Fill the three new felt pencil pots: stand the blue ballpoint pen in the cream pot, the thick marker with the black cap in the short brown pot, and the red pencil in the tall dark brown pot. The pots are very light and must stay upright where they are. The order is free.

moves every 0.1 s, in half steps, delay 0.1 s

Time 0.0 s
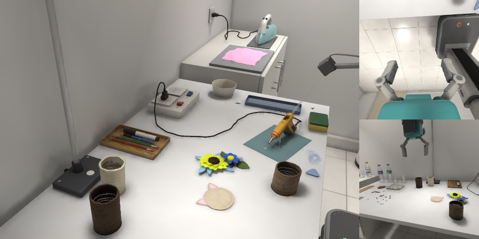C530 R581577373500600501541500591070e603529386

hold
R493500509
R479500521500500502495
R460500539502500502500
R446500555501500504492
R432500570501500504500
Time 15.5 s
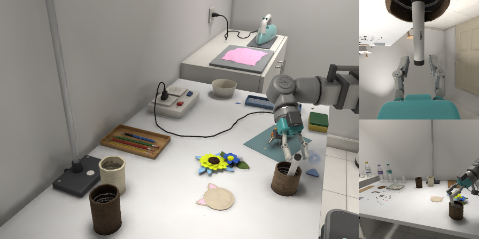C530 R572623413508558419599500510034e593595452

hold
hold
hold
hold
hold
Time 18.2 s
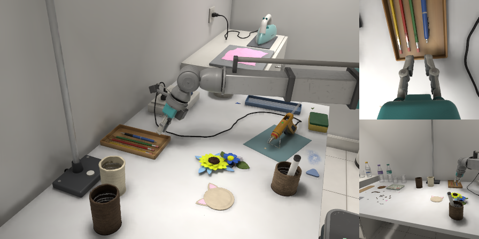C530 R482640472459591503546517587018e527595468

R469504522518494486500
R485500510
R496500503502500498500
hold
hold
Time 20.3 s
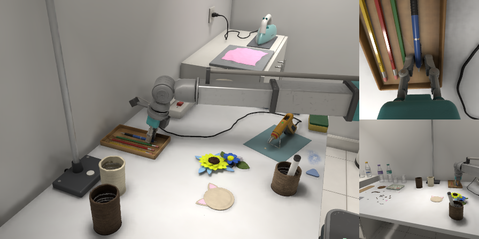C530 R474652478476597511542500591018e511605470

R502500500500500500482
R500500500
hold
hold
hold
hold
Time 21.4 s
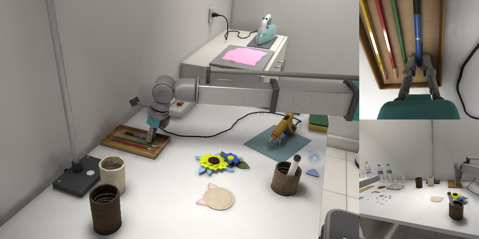C530 R474651478476597511542500591009e511604470

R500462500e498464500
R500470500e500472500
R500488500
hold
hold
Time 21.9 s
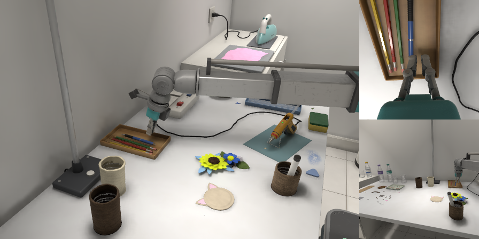C530 R474645478476597511542500591005e511598470

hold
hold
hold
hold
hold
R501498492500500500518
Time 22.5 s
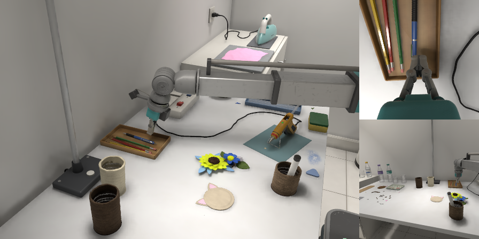C530 R474645478476597511542500591000e511598470

R502498486
R502500484
R502500488
R501500492
hold
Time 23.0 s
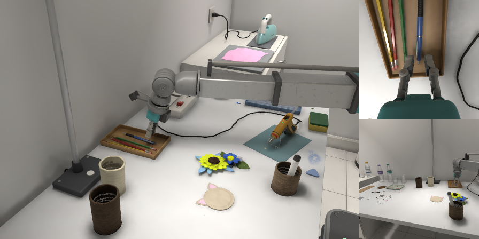C530 R474645474476596511542500591018e511598468

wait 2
R502496500502502502500
R502496500503504506500
R502494500505506509500
R502494500505506509500
R502494498505506509500
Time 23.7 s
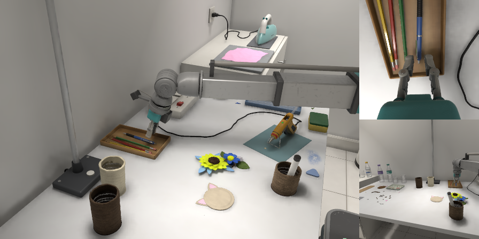C530 R475644474473595514545500589018e513598466

R500496498503504506500
R500498500501502504500
hold
hold
hold
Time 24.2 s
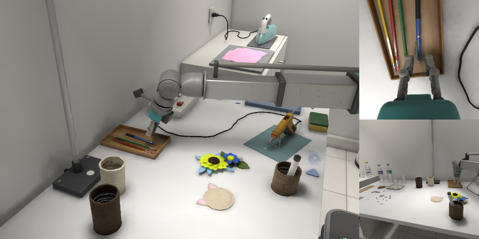C530 R475643474469593517548500588018e516598465

R500504500
R500516500e500518498
R500530500e500532498
R500536500e500536498
R500528500e500530498
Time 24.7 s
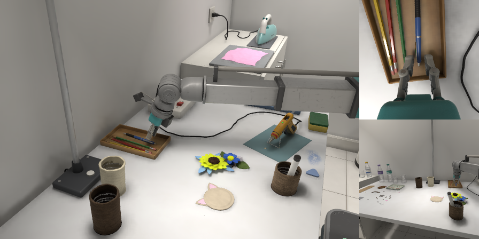C530 R475648474469593517547500588018e516601465

R500512500e500514498
hold
hold
hold
R500500500
R500504500499500496500
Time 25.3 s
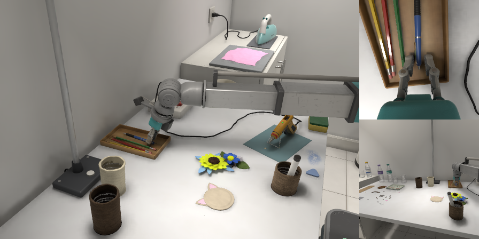C530 R475650474469593517547500588018e516605465

R500506500495500491500
R500506500494500487500
R500506500494500487500
hold
hold
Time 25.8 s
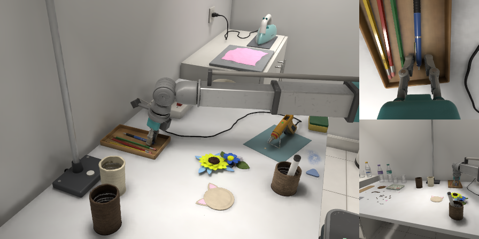C530 R475652474477596513548500588018e512605466

hold
R500500500500500500482
hold
hold
hold
hold
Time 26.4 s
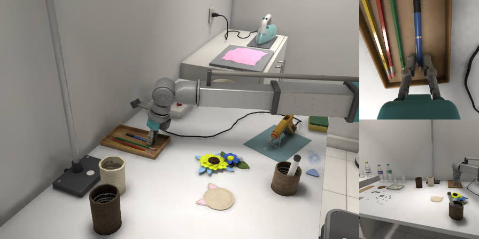C530 R475652474477597513547500588011e511605467

hold
hold
hold
R500494500
R500482500e500482502
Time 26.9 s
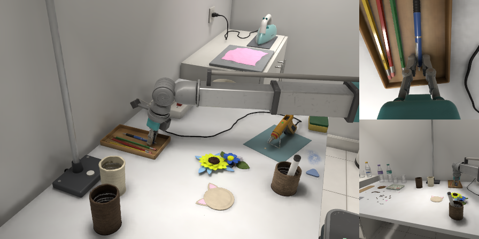C530 R475652474477597513548500588009e511605467

R500468500e500468502
R500462500e500464502
R500470500e500470500
hold
R500498500
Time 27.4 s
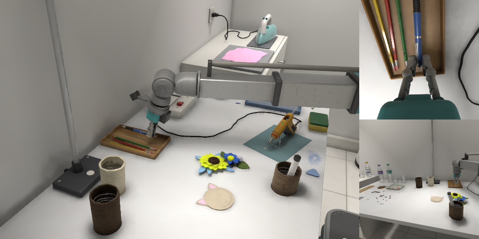C530 R475645474477597513547500588009e511598467

hold
hold
hold
R495496495495500507500
R489494490490502515500
R484490484481504524500
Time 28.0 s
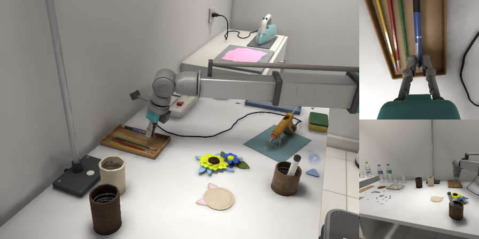C530 R474644474474596510548504588009e512598467

R479484477472504531500
R474478468462506529500
R471474462450508524500
R469474458444508515500
R470472456441506504500
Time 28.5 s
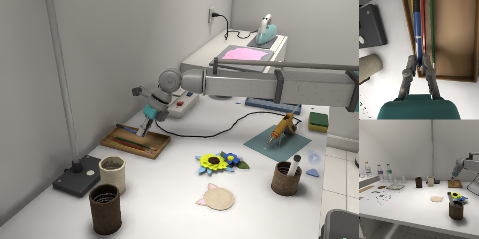C530 R467640466453586482548543577009e516598471

R470470456440504496500
R473466458441502488500
R477462461444502484500
R479460461444502478500
R483458463445502474500
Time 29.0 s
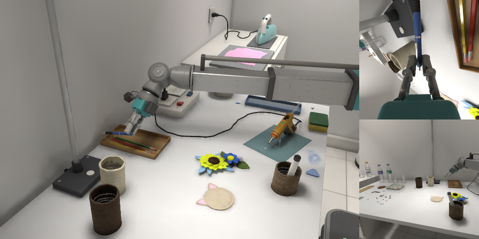C530 R460631454457569441556571543009e507598479

R484458468447502471500
R486456470450502467500
R484452470452502465500
R484450470452502463500
R486448470454502464500
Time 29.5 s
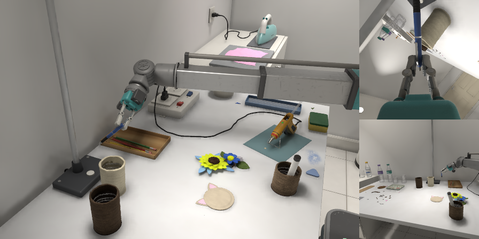C530 R456620445473545415577563508009e496598483

R486444470454502464500
R486440468455502462500
R489440462455500460500
R491444459459502458500
R498458453467502459500
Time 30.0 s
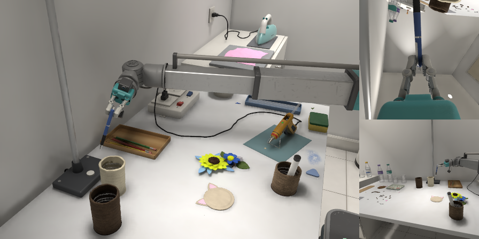C530 R452605436482515403595529487009e487598481

R506474452479500463500
R510488459488500472500
R508498469494500481500
R504502482499500490500
hold
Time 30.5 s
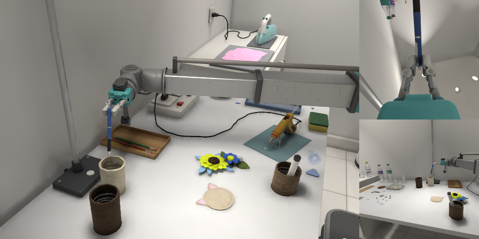C530 R453600426484505401599501484009e487598472

hold
R499514492510500499500
R499528480519500496500
R498540469525500495500
R500548468529500496500
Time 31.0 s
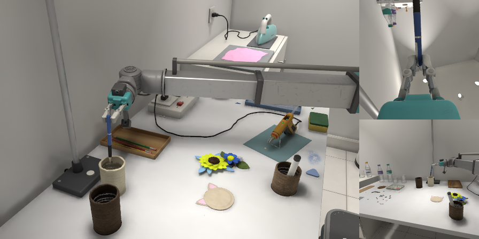C530 R453604423484514402599500484009e486598470

R498552467531500496500
R496552469531500494500
R496550473531502494500
R497548477531500496500
R498542482527500496500
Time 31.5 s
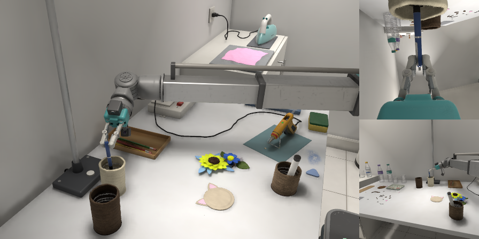C530 R452618415485542410599500484009e485597459

R498534488523500495500
R497526492516500498500
R499516494510500499500
R501508496506500499500
R500502498502500498517
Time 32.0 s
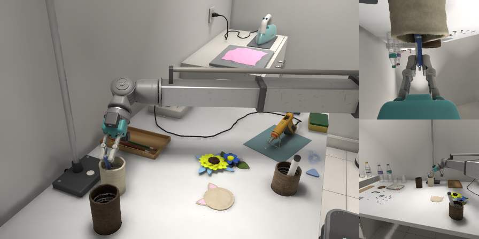C530 R452625412486556418599500484009e484598452

R500498500500500500500
hold
hold
hold
hold
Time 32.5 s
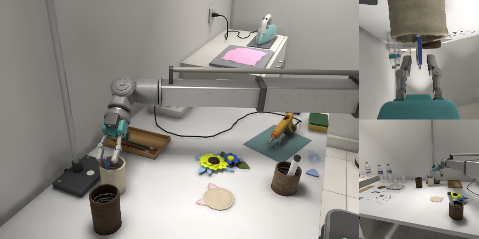C530 R452625412486556418599500484026e484598452

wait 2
R506494519498500502500
R511490540495498505500
R522494565500494514500
R530504579507490523500
R536518577522484531500
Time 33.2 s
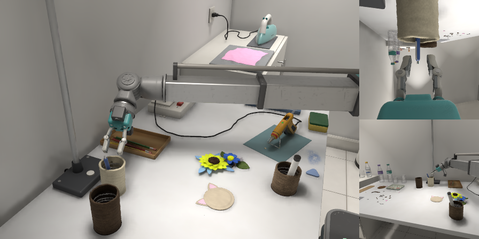C530 R455624422485554417599507487026e487598460

R538532562533482537500
R531540540541482538500
R521542525543484538484
R512538516546484536500
R506530513548486537500
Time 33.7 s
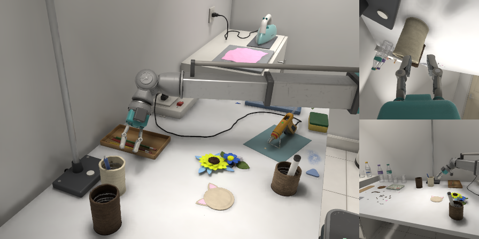C530 R463633435475572436591540511024e499598466

R502522514546486536500
R499516520544486536500
R500508530543484538500
R503502539545484538500
R507500551546482532500
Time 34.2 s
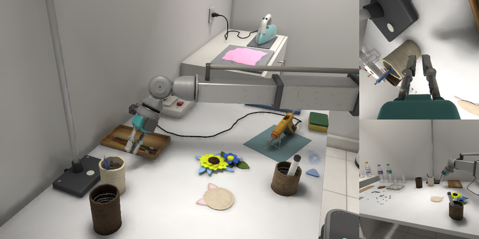C530 R463637441455582464569557544010e509598458

R512500560549480527500
R518504565550480515500
R522512565552480501500
R524522562550480485500
R525526556544482470500
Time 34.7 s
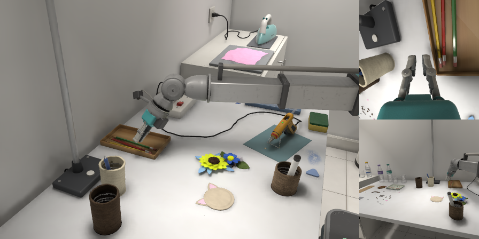C530 R467639458448585493549537579010e518598460

R522524543533486464500
R520520531523490465500
R516514518516496470500
R511508511511498479500
R505504505504500488500
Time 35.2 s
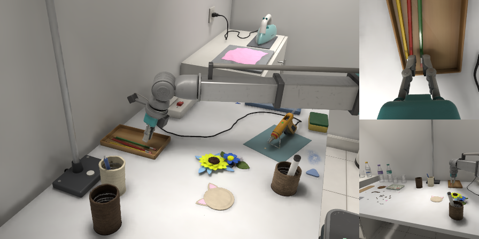C530 R472644467474596511546502589010e511598461

R502502500501500496500
hold
hold
hold
R500508500e498510500
R500524500e498524500
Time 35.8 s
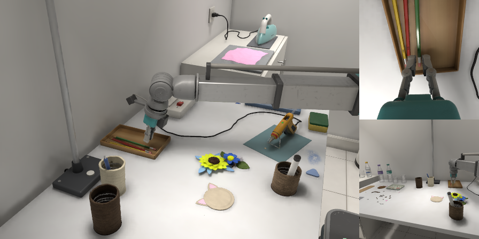C530 R473645467477597512546500589010e510598461

R500536500e498536500
R500534500e500534500
R500520500e500520500
hold
hold
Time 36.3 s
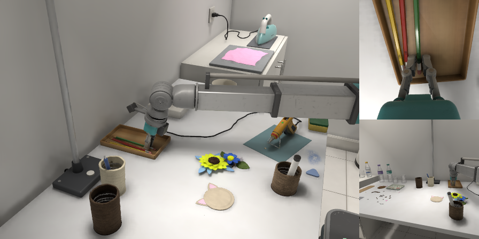C530 R473652467477597512546500589010e510605461

hold
hold
R500500500500500500490
hold
hold
hold
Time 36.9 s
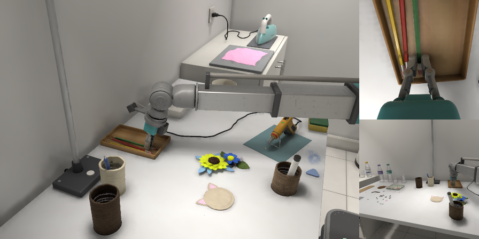C530 R473652467477597512546500589007e510605461

hold
hold
R502500502
R505500509
R508500517
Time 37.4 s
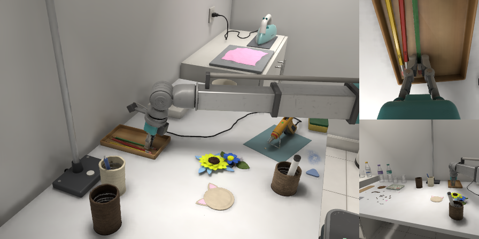C530 R473652467477597512546500589006e510605461

R510500519
R508500515500500500510
R505500509500500500507
hold
hold
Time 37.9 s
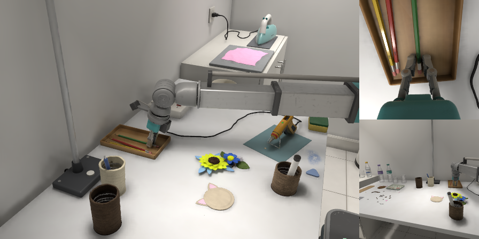C530 R475652471477597512546500589013e512605464

R498498500502500502500
R489494505505500509500
R478490511508500517500
R467486520511500520500
R455486522511500520500
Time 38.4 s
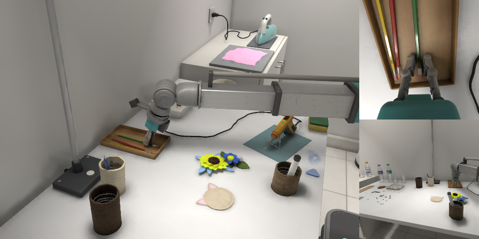C530 R472651473469594516546500589013e512605464

R435490520506500513500
R423494514503500506500
R418496507
R427498502
R441500502500500502500
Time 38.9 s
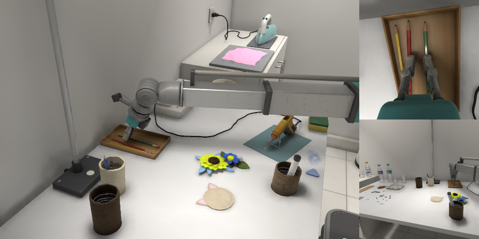C530 R453649477462590520546500589013e499605466

R457500504
R473498504
R483498504
hold
hold
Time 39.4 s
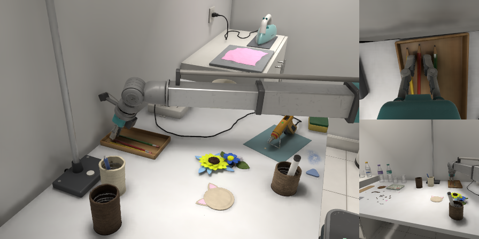C530 R444649478461590520546500589013e489605467

hold
hold
R500504502497500492500
R500510502494500485500
R498512502492500485500
R498510500490500485500
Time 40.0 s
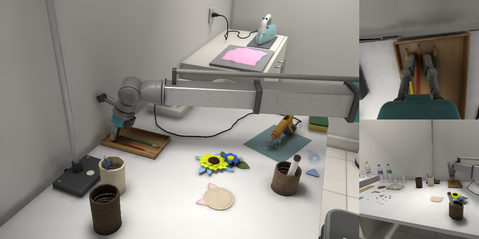C530 R444650478467593517546500589013e486605468

R498506502494500487500
R500504502495500491500
R506502499
R513500496498500498500
R524500489
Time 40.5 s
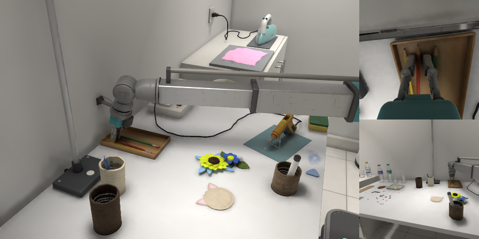C530 R444652478475596513546500589013e482605470

R534498484
R545498480
R552500477
R556500473
R558500471500500498500
